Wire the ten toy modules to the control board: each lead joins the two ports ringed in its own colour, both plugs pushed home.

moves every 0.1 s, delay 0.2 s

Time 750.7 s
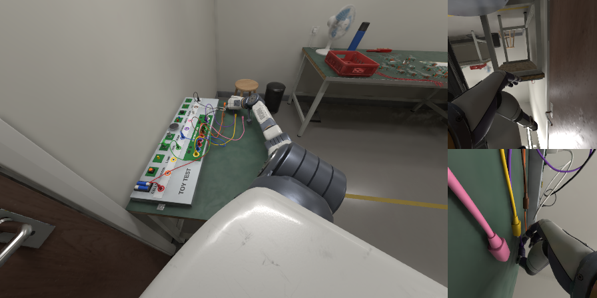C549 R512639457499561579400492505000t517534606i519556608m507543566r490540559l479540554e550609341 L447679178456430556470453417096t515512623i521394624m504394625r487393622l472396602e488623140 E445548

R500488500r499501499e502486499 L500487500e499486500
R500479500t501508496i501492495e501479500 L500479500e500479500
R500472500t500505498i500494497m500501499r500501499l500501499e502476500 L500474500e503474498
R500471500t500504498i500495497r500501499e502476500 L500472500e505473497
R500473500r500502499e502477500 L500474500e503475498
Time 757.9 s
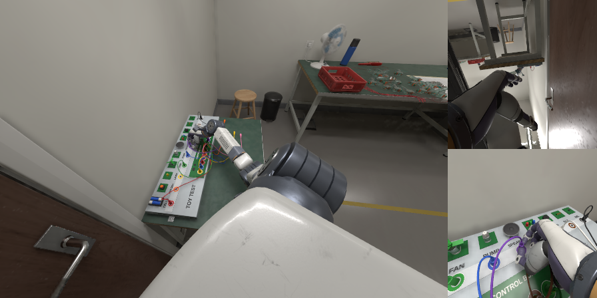C549 R448665398457586471439497580001t519534606i518556609m507545562r490543556l478542551e526629323 L447679178456430556470453417096t515512623i521394624m504394625r487393622l472396602e488623141 E445548

hold
hold
Rt500517491
hold
R500507498t500514493i503488492m500499502r500500501l500499501
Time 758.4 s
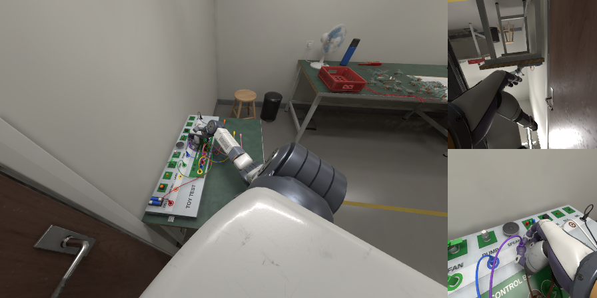C549 R448666398457586471439497580001t519534606i519556608m507545562r490543556l478542551e526629323 L447679179456430556470453417096t515512623i521394624m504394625r487393622l472396602e488623141 E445548

R500505498t499505498i501497497m500499507r500499502l501497503
R500504499t498498500i499506499m500499507r500498505l501498507
R500502500t498496501i499508500r500498508l501498507
R500499501t498495501i499508501m500500502
R499496501i499503501m500500502r500499504l500500502
R499496500t500499500m500500504l500500501
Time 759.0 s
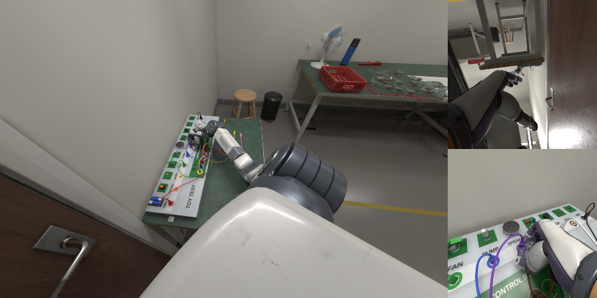C549 R449666397458586470439498579006t518532606i518562608m507544570r490541563l479539558e526629323 L447679178456430556470453417096t515512623i521394624m504394625r487393622l472396602e489623140 E445548

R499497500i500499500
R499497500
R499496499
R500496499
hold
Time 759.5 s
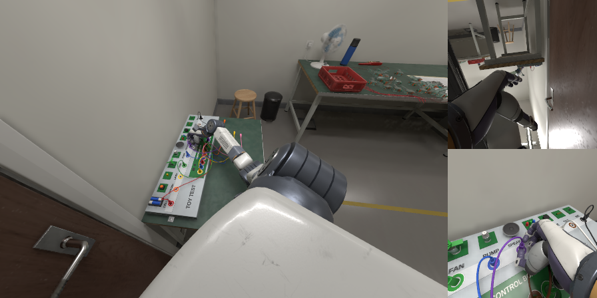C549 R448664397458586470439498579009t517530606i518564608m507544574r490540566l479539559e526629323 L447679178456430556470453417096t515512623i521394624m504394625r487393622l472396602e489623140 E445548

hold
hold
Rt500505500i501494500
hold
Ri501494500
Ri500494500
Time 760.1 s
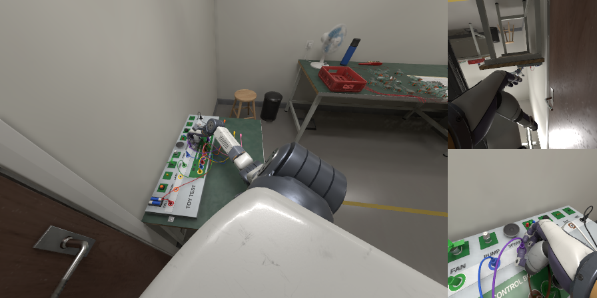C549 R448664397458586470439498579003t517533606i518559608m507544574r490540566l479539559e527629323 L447679178456430556470453417096t515512623i521394624m504394625r487393622l472396602e488623140 E445548

Rt500499499i500497498
Rt501509494i502490493m500500498r500501498l500501498
Rt503518488i504484487m500500497r500500497l501500497
Rt504522486i505481485m500500497l501500497
Rm500500497r500500497l501501497
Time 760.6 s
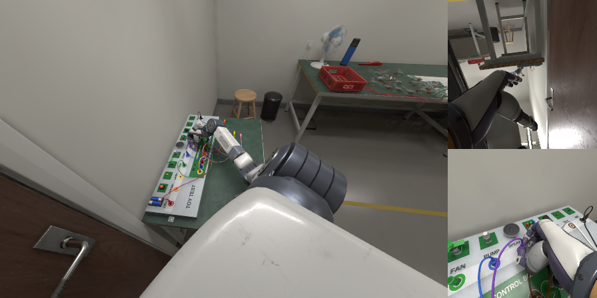C549 R448664397458586470439498579001t517534606i519556607m507544572r490540564l479539558e527629323 L447679178456430556470453417096t515512623i521394624m504394625r487393622l472396602e489623140 E445548

R500502499t503523485i505478484m500500497r500500497l500500498
R500504499m500500497l500500498
R500506499m500500497r499500497l500500498
R500508498
R499510498m500500497r500501498l500501498
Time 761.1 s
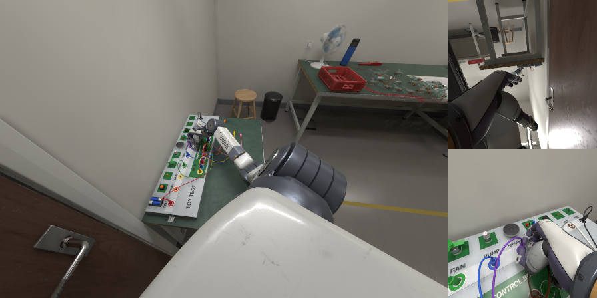C549 R448664397458586471439497579000t518535606i519556608m507544568r491540560l479539554e526629323 L447679178456430556470453417096t515512623i521394624m504394625r487393622l472396602e488623140 E445548

R499512498
R500514497
R500514497m500501498r500501499l500501499
R500513497
R500513497
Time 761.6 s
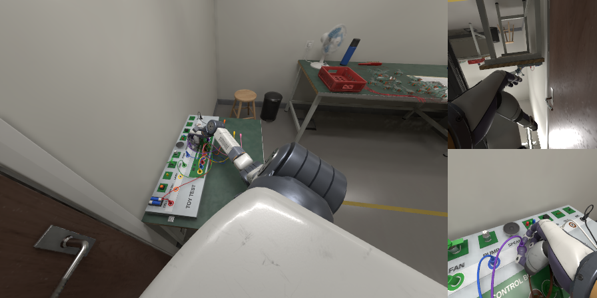C549 R448666397457586471439497580000t519535606i519557608m507544564r490541558l478541552e526630323 L447679178456430556470453417096t515512623i521394624m504394625r487393622l472396602e488623140 E445548

R499514496t502523485i505477483r499501499l500501499
R499515497
hold
hold
R499509496
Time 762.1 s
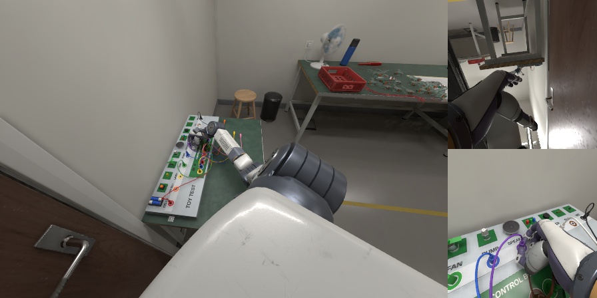C549 R448668397457586471440497580001t519535606i519557608m507545563r490542556l478542551e526630323 L447679178456430556470453417096t515512623i521394624m504394625r487393622l472396602e488623141 E445548

hold
hold
R499506497
R498502498
R498500499
R498498499
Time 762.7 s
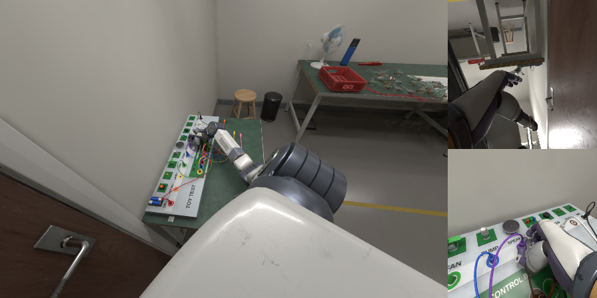C549 R449668397457586471440496580001t519535606i519557608m507545563r490542556l478542551e526630323 L447679178456430556470453417096t515512623i521394624m504394625r487393622l472396602e488623140 E445548

hold
R498498499t502524484i505476482r500501499
hold
hold
Ri506475480
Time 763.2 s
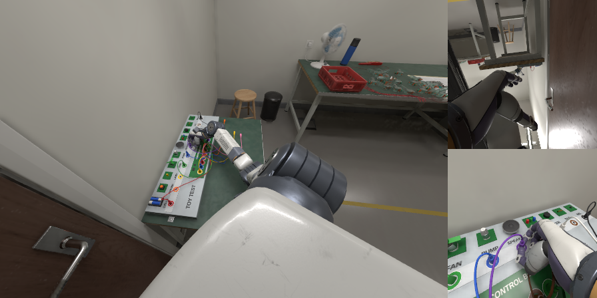C549 R449668397458586470439498579001t519535606i519556609m507545563r490542556l478542551e526629322 L447678178456430556470453417096t515512623i521394624m504394625r487393622l472396602e488623140 E445548

Rt502523485i505477482r500500501l500500501
R498499499t501515492i503486489m500499504r500500503l501499503
R498500499t500502498i500501496m500499509r500498508l501497505
R498501499t499495500i499508498m499501508r500498505l501498507
Rt500493500i499509499m500500503r500499503l500499503
R499500500t500493501i499507501m500500502r500500502l500500502
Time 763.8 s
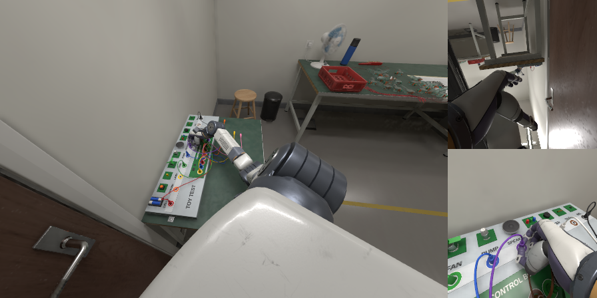C549 R448668397458586470439498579001t518535606i518557607m507544569r490541561l479540555e526629323 L447679178456430556470453417096t515512623i521394624m504394625r487393622l472396602e488623140 E445548

R500498501t500498500i500502500m500500502r500500502l500500502
R502495501m500500503r500500502
R507486504i500499500r500500502
R516471509502499499500
R527458515504496498500r500499501e516489514
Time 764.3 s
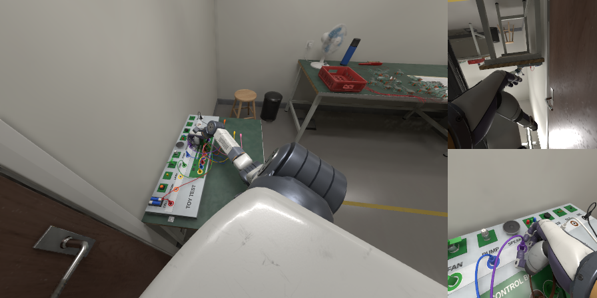C549 R448667397458586470439498579011t518529606i518565607m506544573r490541564l478539559e526629323 L447679178456430556470453417096t515512623i521394624m504394625r487393622l472396602e488623140 E445548

R538451519508491496500
R548452522512486493500
R556457525516482491500
R561467526518479490500
R565478527519477489500
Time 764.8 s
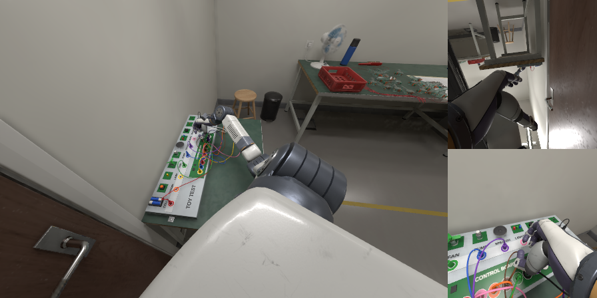C549 R466646405468592477429493570010t518529606i518565608m507544574r490540566l478539559e539621332 L447679178456430556470453417096t515512623i521394624m504394625r487393622l472396602e488623140 E445548

R566489528520477488500
R567500528521476488500
R566512527521476488500
R564523526521477489500
R559533524519479490500
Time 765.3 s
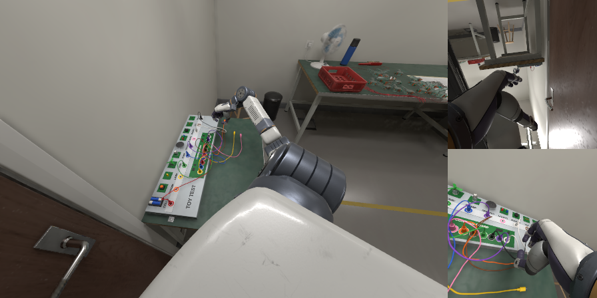C549 R495639418489599498409490539010t518529606i518565608m507544574r490540566l478539559e552610338 L447679178456430556470453417096t515512623i521394624m504394625r487393622l472396602e488623140 E445548

R549541520516483491500
R537543515512487493500
R523539510507493496500
R513529506503497498500
R506519502
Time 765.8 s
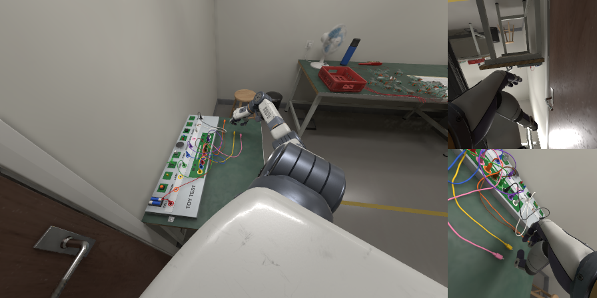C549 R523657430500597526400499505010t518529606i518565608m507544574r490540566l478539559e555606340 L447679178456430556470453417096t515512623i521394624m504394625r487393622l472396602e488623140 E445548

R502509501
hold
hold
hold
hold
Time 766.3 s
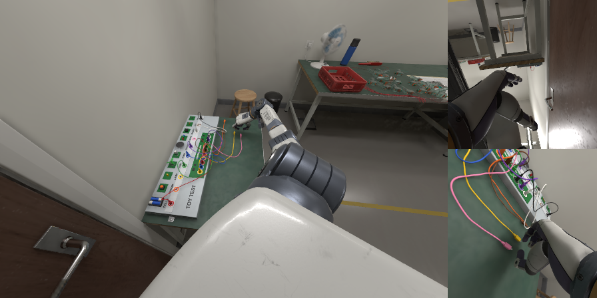C549 R525663431501596527400500504010t518529606i518565608m507544574r490540566l478539559e554606341 L447679178456430556470453417096t515512623i521394624m504394625r487393622l472396602e488623140 E445548

hold
R499504499504500500500
R499507498509499501500
R499511496518499502500
R500510495527499504500
R499513493534500505500
R500513493537500505500
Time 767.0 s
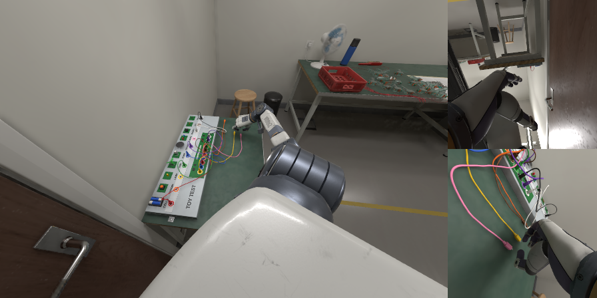C549 R525667431499588547400497503010t518529606i518565608m507544574r490540566l478539559e558615331 L447679178456430556470453417096t515512623i521394624m504394625r487393622l472396602e488623140 E445548

R501519494530500503500
R501523497519500502500
R499519500509500501500
R499512500
hold
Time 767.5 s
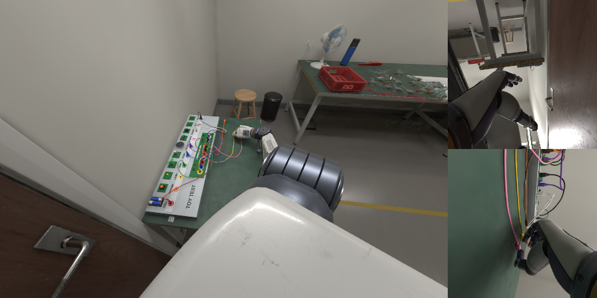C549 R525673430495562578400492500010t518529606i518565608m507544574r490540566l478539559e554627315 L447679178456430556470453417096t515512623i521394624m504394625r487393622l472396602e488623140 E445548

Rt501500501
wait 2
Rt501505500i500495500
hold
Ri500495500
Ri501495500
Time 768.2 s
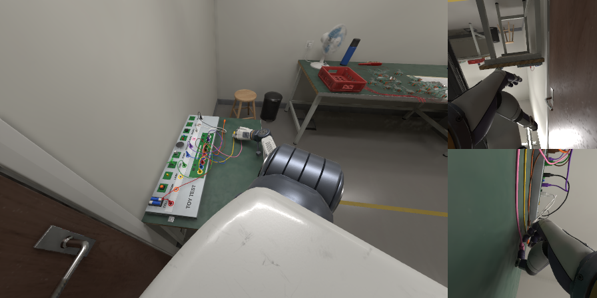C549 R525674430495561579400492500007t516531606i518562608m507544574r490540566l478539559e553628315 L447679178456430556470453417096t515512623i521394624m504394625r487393622l472396602e488623140 E445548

Ri501495500
Rt502502500i501495500
Rt501500500i500498499
Rt501504498i500496497m500500498r500501498l501500499
Rt501507496i501493495m500500497r500500497l501500497
